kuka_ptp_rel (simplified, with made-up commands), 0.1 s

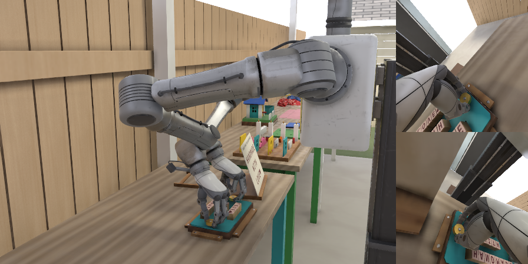R joints 70 41 -103 95 -66 65 65, 379 -104 42, 0 0 -100, -98 18 0, 19, tips 15 31 134, 26 67 135, 6 64 134, -12 46 60. L joints 76 34 -101 116 105 -75 -110, 376 101 42, 0 0 -100, 94 -35 0, 19, tips 15 -28 134, 23 -65 136, 6 -61 134, -11 -46 61. Torso joints 840. Base. Camera -23 1091 543, 40 -89 -21, -91 -41 -1

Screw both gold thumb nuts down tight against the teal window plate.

R: GRIP(4.1)
L: GRIP(6.9)
L: SET_thumb({thumb_x 0.0, thumb_y 5.2, thumb_z 1.0})
L: SET_index({index_x 0.4, index_y -4.1, index_z 1.0})
L: SET_middle({middle_x 0.0, middle_y -2.1, middle_z 1.0})
